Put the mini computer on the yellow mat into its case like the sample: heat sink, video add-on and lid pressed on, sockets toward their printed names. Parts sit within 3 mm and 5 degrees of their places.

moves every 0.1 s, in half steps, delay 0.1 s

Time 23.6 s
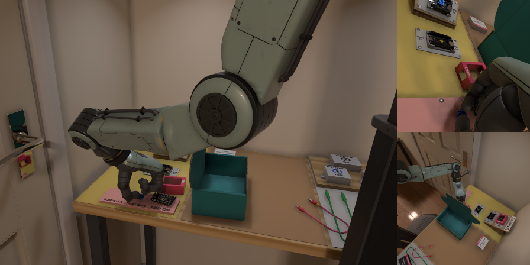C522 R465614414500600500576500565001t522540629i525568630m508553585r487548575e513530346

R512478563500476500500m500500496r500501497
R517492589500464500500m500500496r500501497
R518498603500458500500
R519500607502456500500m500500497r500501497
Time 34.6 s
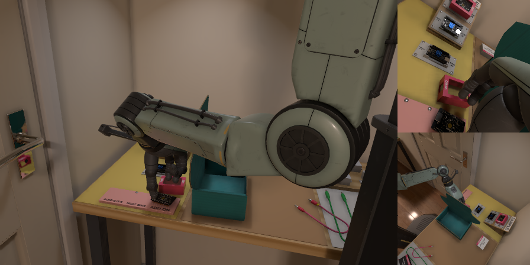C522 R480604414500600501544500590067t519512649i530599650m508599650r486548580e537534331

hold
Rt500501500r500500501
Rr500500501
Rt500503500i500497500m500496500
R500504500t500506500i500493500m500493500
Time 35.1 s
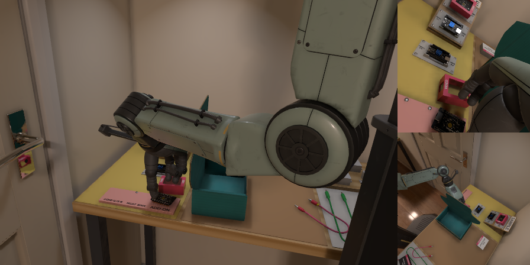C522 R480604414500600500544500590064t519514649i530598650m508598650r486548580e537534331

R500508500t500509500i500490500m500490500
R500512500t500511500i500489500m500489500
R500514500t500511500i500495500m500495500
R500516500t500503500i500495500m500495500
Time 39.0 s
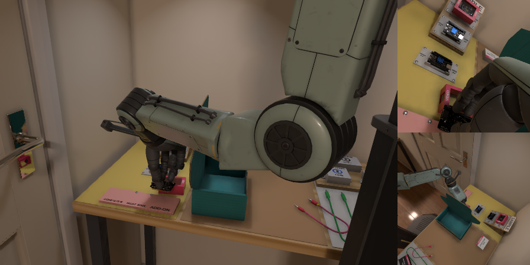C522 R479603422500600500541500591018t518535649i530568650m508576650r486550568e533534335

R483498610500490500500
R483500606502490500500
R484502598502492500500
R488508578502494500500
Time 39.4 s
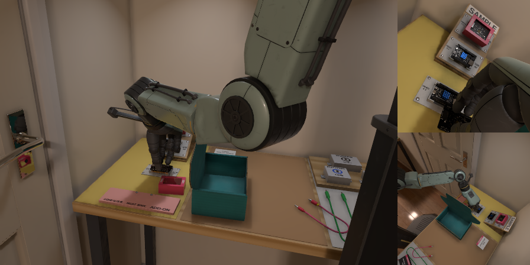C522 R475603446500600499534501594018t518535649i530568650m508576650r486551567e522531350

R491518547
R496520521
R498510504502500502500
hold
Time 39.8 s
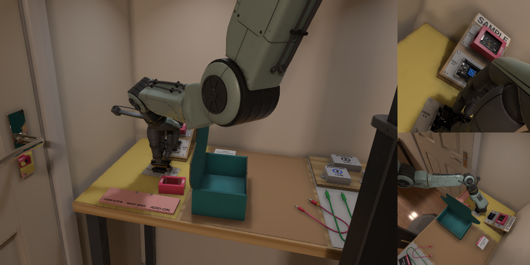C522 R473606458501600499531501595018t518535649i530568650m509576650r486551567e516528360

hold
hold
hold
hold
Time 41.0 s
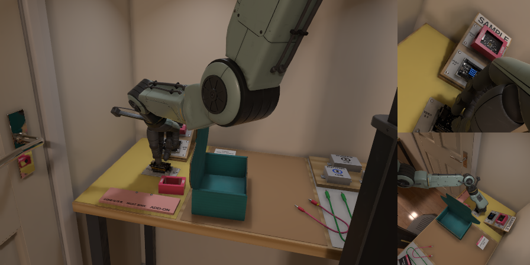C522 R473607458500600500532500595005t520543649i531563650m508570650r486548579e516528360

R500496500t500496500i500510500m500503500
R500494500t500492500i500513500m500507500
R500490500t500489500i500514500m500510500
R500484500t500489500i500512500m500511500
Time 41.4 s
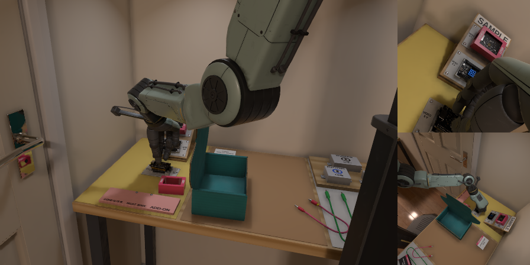C522 R473606458500600500532500595011t520541649i531570650m508572650r486548579e516528360

R500484500
R500488498m500504500
hold
hold
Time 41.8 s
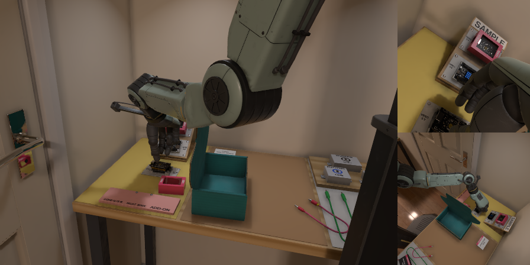C522 R473603458500600500532500595032t520531649i531582650m508582650r486548579e517528359

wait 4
R502498502
hold
hold
R500510496500504500500
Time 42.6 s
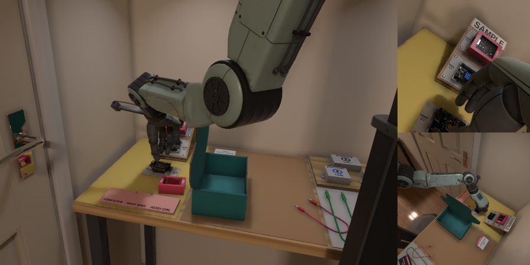C522 R473602458500600500531500595033t520530649i531582650m508582650r486548579e517528359

R499520494500508500500
R498526496500508500500
R498526500
R500518500500502500500
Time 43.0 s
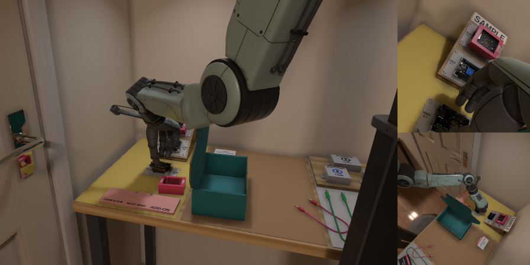C522 R473606457500600500536500593033t520530649i531582650m508582650r486548579e516528360

hold
hold
hold
Rt500503500i500499500m500498500
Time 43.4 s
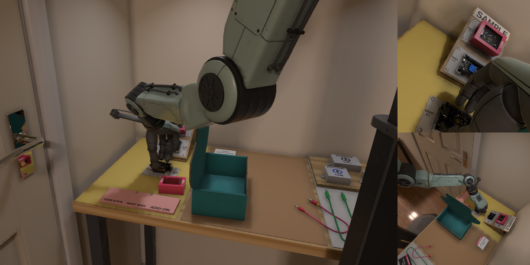C522 R473608457500600500536500593033t520530649i531582650m508582650r486548579e515527361

Rt500506500i500496500m500495500
Rm500495500
Rt500505500i500496500m500495500
Rt500504500i500495500m500495500
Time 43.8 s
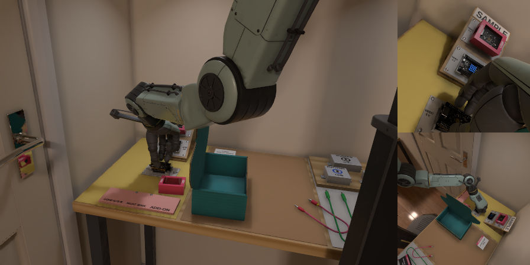C522 R473608457500600500536500593024t520535649i531579650m508578650r486548579e515527361

Rt500504500m500495500
Rt500499500i500495500m500500499
Ri500495500m500500499
Ri500495500
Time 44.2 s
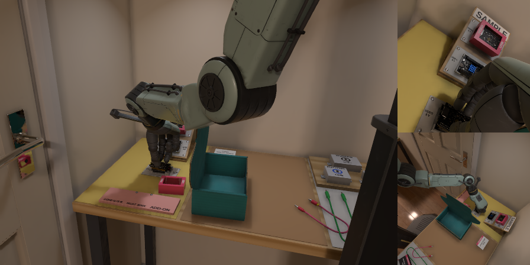C522 R473608457500600500536500593020t520536649i531573650m508576650r486548579e515527361

Ri500495500
Rt500502500i500499500
Rt500509498i499498499m500497499r500500499
Rt501514496i499496498m500494498r500500496
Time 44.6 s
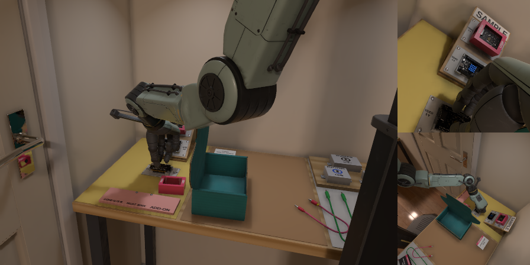C522 R473608457500600500536500593018t520536649i531569650m508576650r486548579e515527361

Rt500501500i500499500m500499500r500500501
Rt500500501i500497501m500498501
Rm500498501r500500503
Rt500502501i500496500m500496500
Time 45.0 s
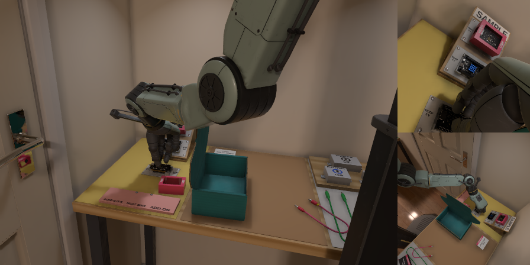C522 R473609457500600500536500593009t520542648i531567650m508573650r486548580e515527361

Rt500504500i500496499m500495500
Rt500504500i500497500m500495500
Rt500505500m500496500
Rm500495500
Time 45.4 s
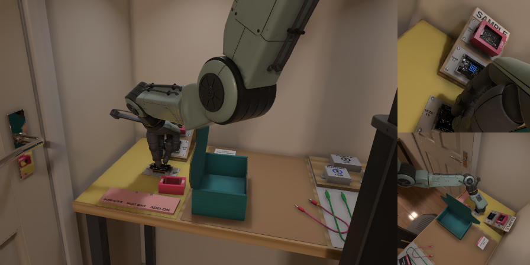C522 R473608457500600500536500593000t520545648i530563650m508567650r486548580e515527361

Rt500504500m500495500
Rt500503499i500497499m500498499r500500499
Rt501509497i499495498m499497498r500500497
Rt501515495i498492497m499495497r500500496
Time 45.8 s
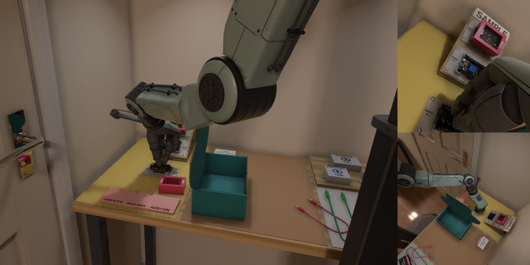C522 R473608457500600500536500593000t520549649i531562650m508563649r486548580e515527361

Rt501510497i499495498m499496499
R500488500t500501500i500499500m500500501r500500496
R498478500
R484478502500496500500r500500497
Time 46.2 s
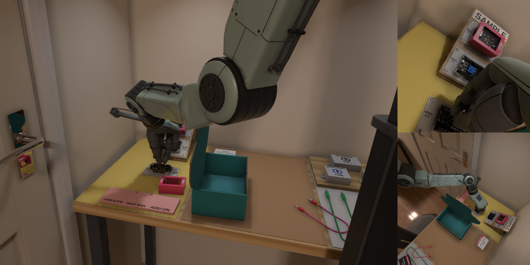C522 R472607457500600500536500593000t519550648i531562650m508562649r486548575e515527360

R472482503500492500500t500502499i499498499m500500499r500501498
R468486505500492500500
R472494503500492500500r500501500
R484498502
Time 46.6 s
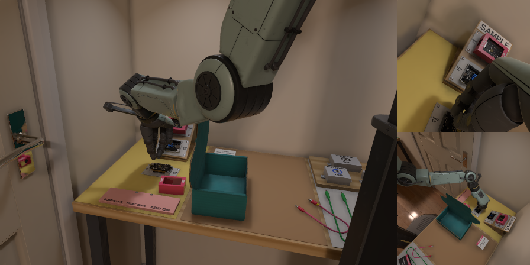C522 R467603458500600500532500595000t519550648i531562650m508563649r486549572e514527361

hold
R500498500
hold
hold
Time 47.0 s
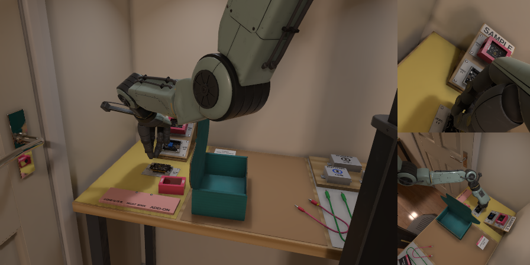C522 R466603458500600500530500595000t519550648i531562650m508563649r486550573e513526362

Rt500496501i501508502m500497498
Rt500480504i502526505m499487482r500500501
Rt498459504i494547503m498485461r500499504
Rt500448500i489552497m500490452r500499506
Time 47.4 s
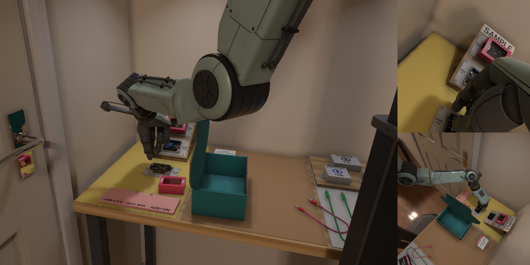C522 R466603458500600500530500595007t519539651i532578654m507554638r486549573e513526362

Rt502463498i489537494m501501463r500499506
Rt501473495i493520495
Ri497508497
Rm501502496
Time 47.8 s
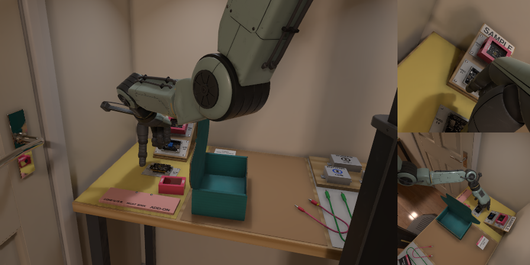C522 R466603458500600500530500595075t520492649i520623649m507551594r487548580e513526362

Rt500497499m500502496
Ri500498501m500501497
Rt500503501i500491502
R500502500t500507501i500487502
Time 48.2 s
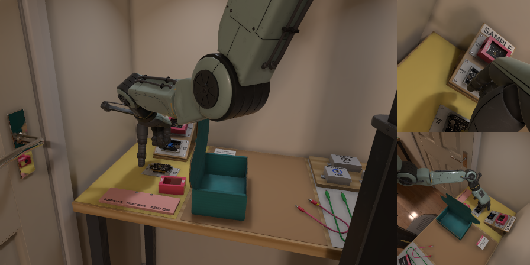C522 R466603458500600500530500595082t519487647i519624649m508553590r486548580e513526362

R500504500t500510501i500486501
R500504500t500511501i500489500
R500504500t500511500i500490500
R500504500t500511500i500490495
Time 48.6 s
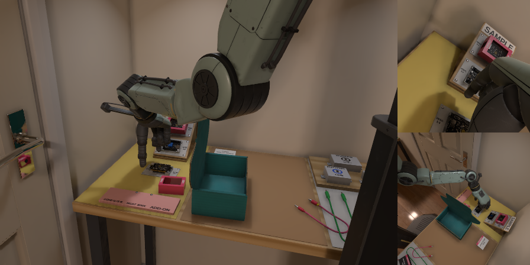C522 R466604458500600500530500595062t519499649i520607650m508552590r486548580e513526362

R500506500t500510499i500490489
R500508500t500508497i501491485
R500508500t500509491i502491485
R500508500t502511483i503491490
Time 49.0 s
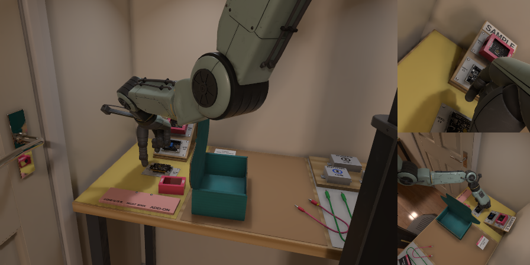C522 R466605458500600500530500595042t520511647i520593637m508552590r486548580e512526362

R500508500t502510483i501496495
R500508500t502509488i501497499
R500508500t501504495i500499500
R500506500t500503499
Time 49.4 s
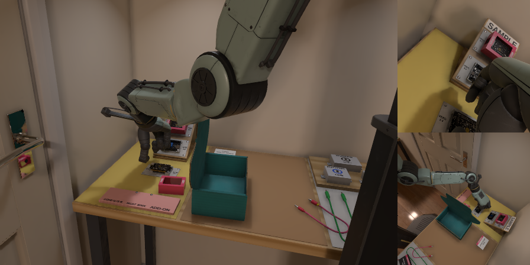C522 R466607458500600500530500595026t522524629i522587630m508552590r486548580e512526363

R500504500
R500504500t500500501
R500504500t500501500
hold
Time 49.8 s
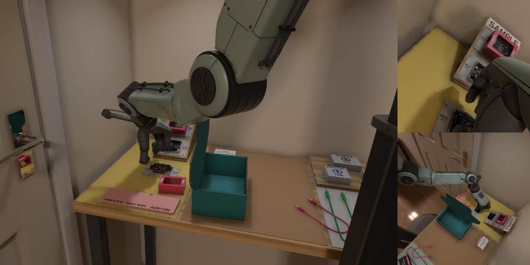C522 R466609458500600500530500595025t522525629i522586630m508552590r486548580e512525363

Rt500501499
R500500498
hold
hold
R500500500
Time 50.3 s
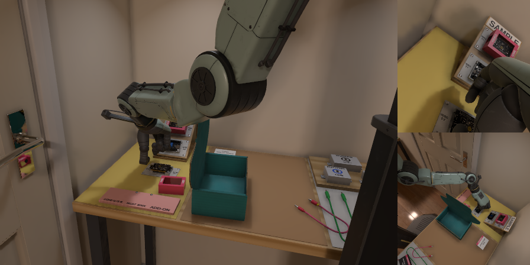C522 R466609458500600500530500595023t522526629i522586630m508552590r486548580e512525363

R502504500t500504500i500496500
R504508500t500505500i500495500
R506510499
R506514499t500503500i500495500
R506516499i500495500
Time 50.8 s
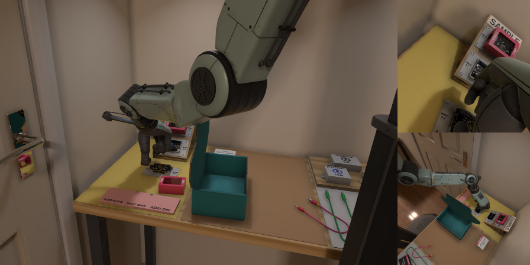C522 R466610458500600500530500595017t522531629i523582630m508552590r486548580e512525363

R504516500
R502514500t500502500i500498500
R500510498t500503500i500499500
Rt500502500
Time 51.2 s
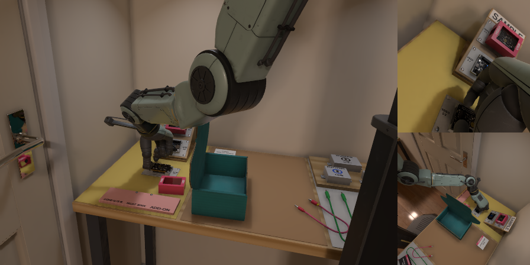C522 R467614458500600500530500595013t522533629i523577631m508552589r486548580e512525364

R500502498t500501499i500497499m500500499r500500499
Rt500499500i500499500m500501500r500501500
R500500500t500501500i500499500m500501500r500500499
Ri500499500m500500501r500500501
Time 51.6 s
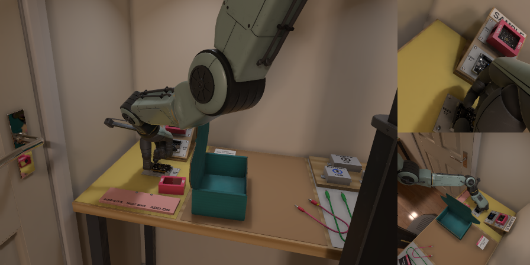C522 R467614458500600500530500595011t522534628i523576631m508553589r486549579e511525364

Rt500505500i501495500
hold
Rt500504500i500495500
Ri500495500
Ri500495500
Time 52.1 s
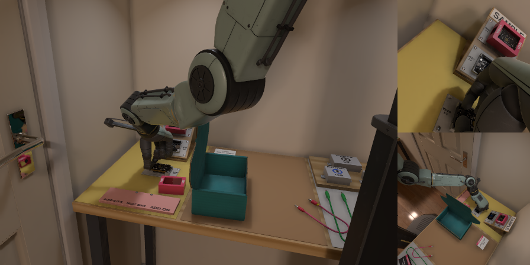C522 R467614458500600500530500595004t522539629i524571631m508552590r487548580e511525364

Rt500497500i501495500
Rt500499500i500499500
Rt501503499i501497498m500500499r500500498
Rt501505498i501496497m500500496r500500496
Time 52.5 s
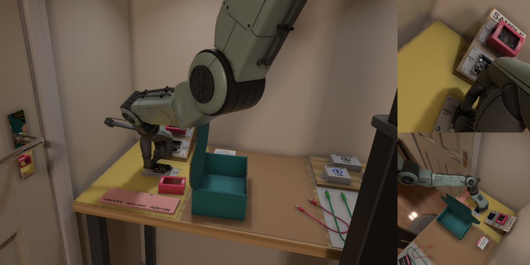C522 R467614458500600500530500595003t522538629i525568631m508552590r487548580e511525364

Rt501506498i501494497
Rt500506498m500500496r500500496
Rt500507498i501493497m500500496r500500497
Rt500507497i501492496m500500496r500500497
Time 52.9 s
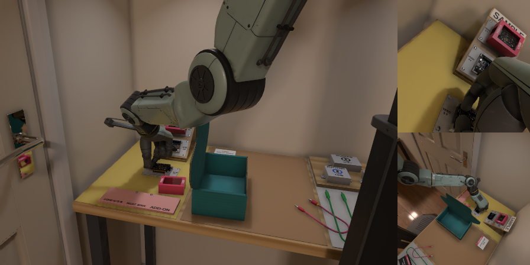C522 R467614458500600500530500595001t523540629i525568631m508552586r487549576e511525364

Rm500500496r500500497
Rm500500496r500501497
hold
Rt501507497m500500496r500501497
